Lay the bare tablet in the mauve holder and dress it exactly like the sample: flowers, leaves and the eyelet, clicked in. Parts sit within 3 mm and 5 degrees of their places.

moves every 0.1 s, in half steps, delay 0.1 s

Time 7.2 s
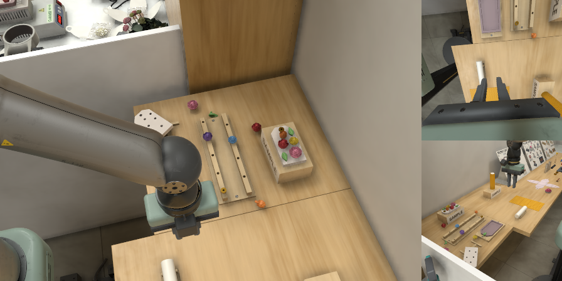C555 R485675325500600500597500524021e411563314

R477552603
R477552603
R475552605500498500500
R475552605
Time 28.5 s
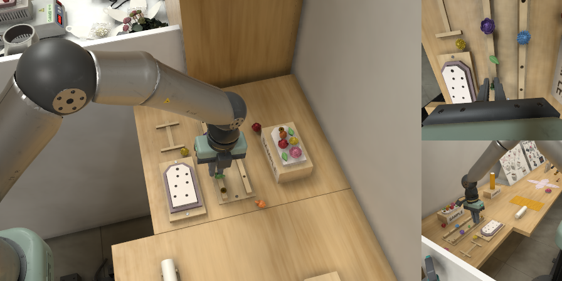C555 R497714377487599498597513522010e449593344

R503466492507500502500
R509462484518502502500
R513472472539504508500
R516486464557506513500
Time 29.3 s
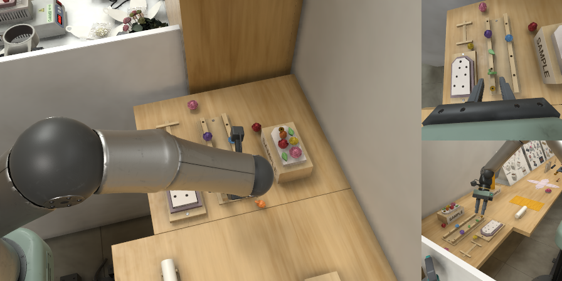C555 R502706368477584549597513523034e457593311

R498512507
hold
hold
R500502500
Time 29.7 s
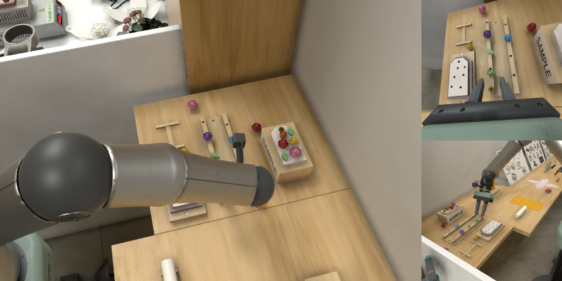C555 R502708369477583551597512523034e459595307

R500504500
R497510505
R495518512501498501500
R494522514
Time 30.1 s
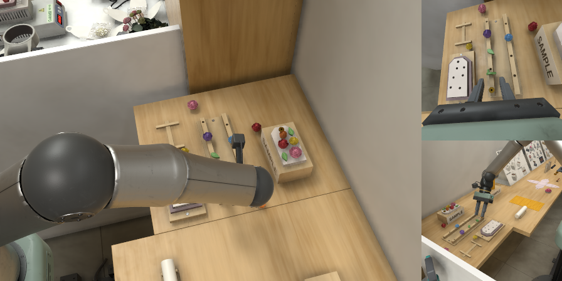C555 R502710370477583551596512523034e460596308

R495522512
R495518512
R495516510
R497510505
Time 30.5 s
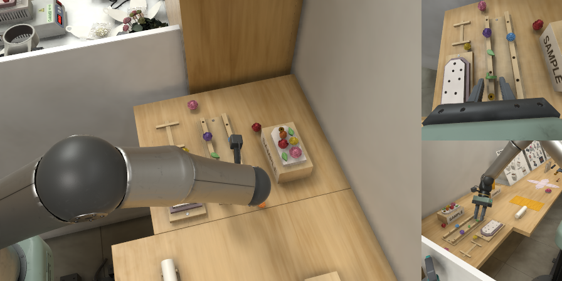C555 R501714372476582552596513524034e462599309

hold
hold
R500500500500500500486
hold
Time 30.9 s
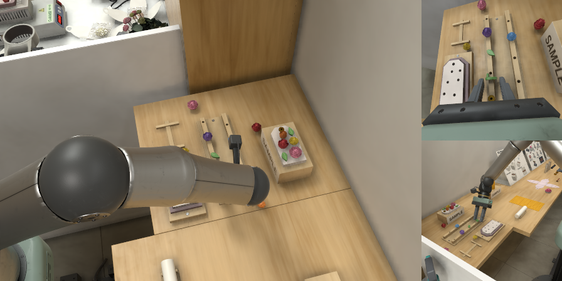C555 R500715373476582552596513524034e463600309

hold
hold
R500500500500500500493
hold
R500500500500500500504
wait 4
R499482499
R496466498
R486460494494506508500
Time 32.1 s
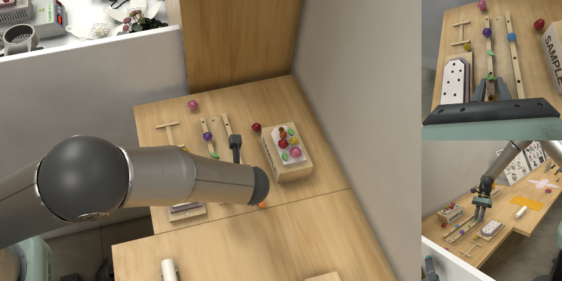C555 R500713373476582552596513524025e462599309

R477464489485514519500
R474474489471522531500
R477486489461530540500
R477494489456536544500
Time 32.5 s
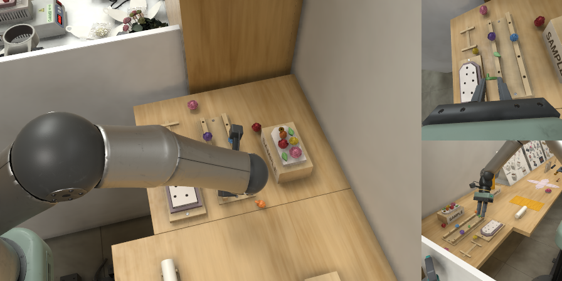C555 R496706371470584544595528511025e457592314

R471496486454536541500
R468500485451534538500
R467502484450534537500
R467500484447536534500
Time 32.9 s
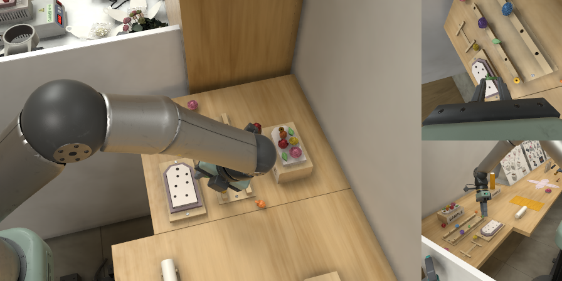C555 R490705368453585524580553471025e456594327

R466500482444534531500
R464502484443532529500
R468500485442532528500
R471502486439530525500
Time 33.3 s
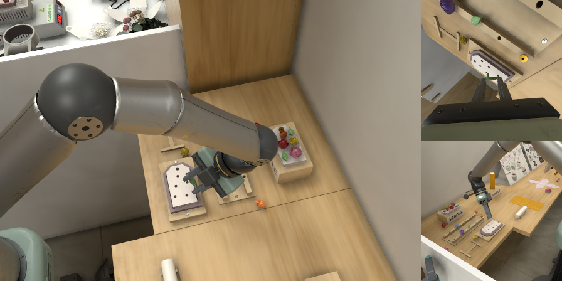C555 R483705364439579507557550435025e456599338

R472502487438528520500e507538542
R475502490437526519500
R478504490442522516500
R478512490465512509500
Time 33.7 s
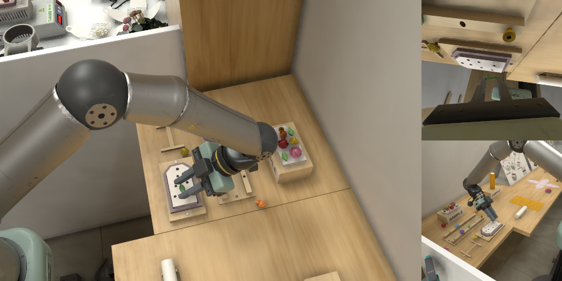C555 R476705361424563486529514405025e457607348

R479518489489504502500
R488512492
hold
hold
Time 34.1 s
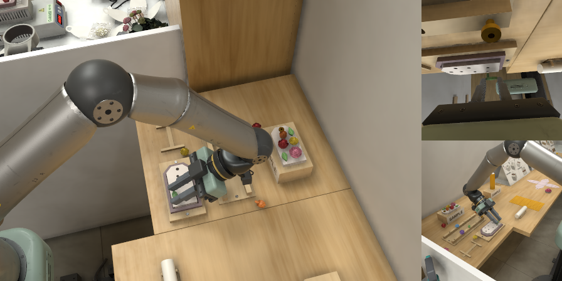C555 R472708359420558481523500403025e457610351

hold
R501502501500502500500
R500504500500506500500
R500506500
R500508500
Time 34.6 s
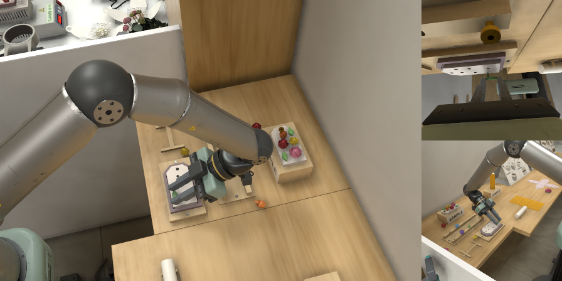C555 R472708359420558482522500402025e458610351

R500508500
R500508500
R500508500
R500508500
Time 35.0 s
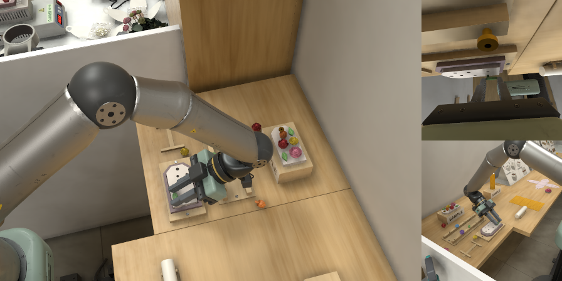C555 R472710359420558483521500402025e458611351

hold
hold
hold
R500500500500500500514
R500500500500500500506
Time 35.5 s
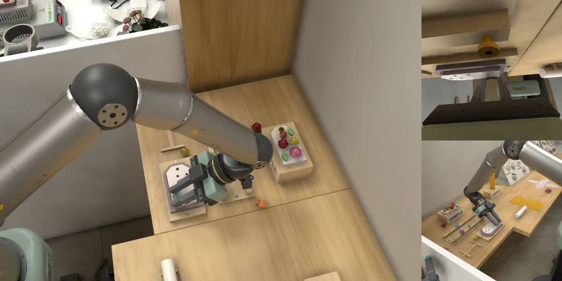C555 R472711359420558483521500402025e459612351

hold
hold
hold
hold
R503484503
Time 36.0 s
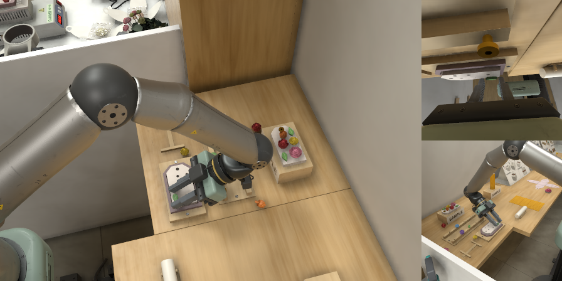C555 R472711359420558483521500402031e459612351

R508470509499502499489
R521472527491510478500
R534480545484520455500
R543488561482532441500
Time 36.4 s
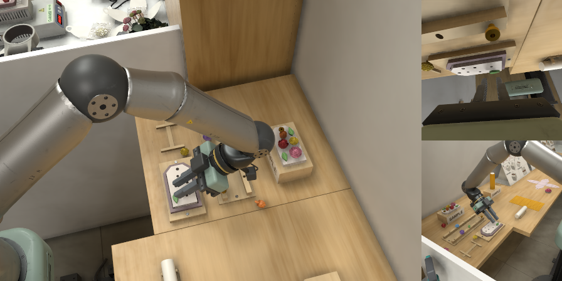C555 R476706363427566484515494401020e456608352

R554496570483540432500
R558500574489544430500
R557500573494546430500
R551502564500550433500
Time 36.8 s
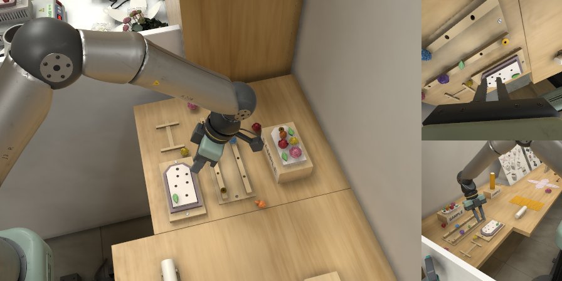C555 R487705379465593493478484404020e442596358

R545504556504548438500
R530508540504528462500
R520512525501510486500
R512510511
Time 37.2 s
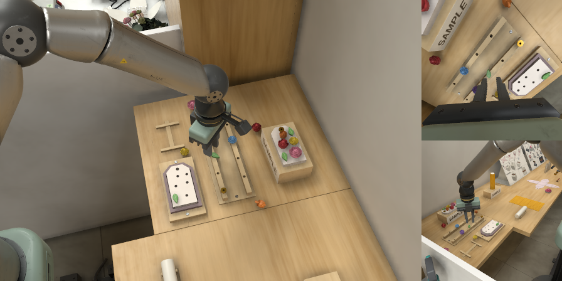C555 R495706390499600500449499414020e430591364

hold
hold
R500502500
hold
hold
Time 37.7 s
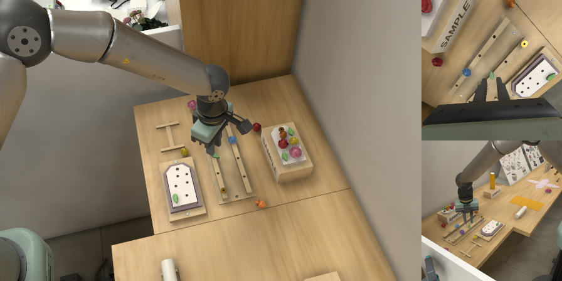C555 R496707390500600500448499414020e430593365

R501510499501498499500
R501522499
R500526497
R500522500
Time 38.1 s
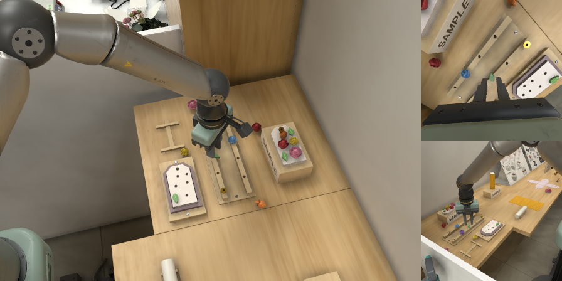C555 R497710390500600500449500414020e431594366

R500520500
R500518500
R500510500
hold
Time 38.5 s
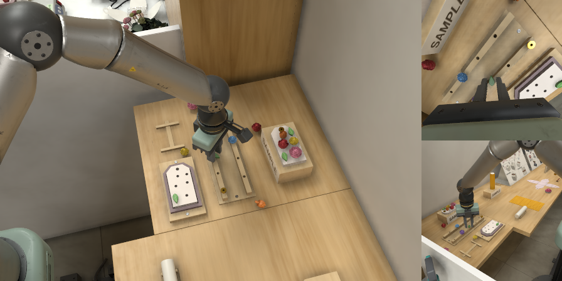C555 R497714390500600500449500414020e432596367

R500500500
R500500500500498500480
hold
hold
hold
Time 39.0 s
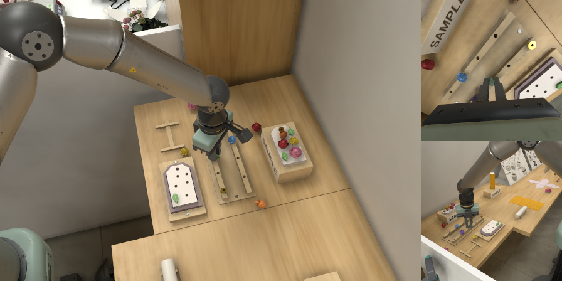C555 R497714390500600500450500413011e433596367

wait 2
R500486500
R497470500
R489464494500492500500
R482466486500478500500
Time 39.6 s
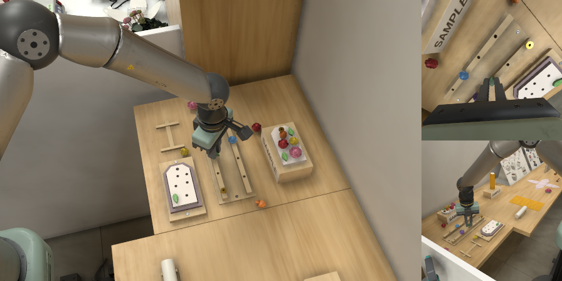C555 R496711390500600500450500413011e431594366

R485476486500458500500
R488488489499442501500
R491494492499436501500
R488496492500434500500
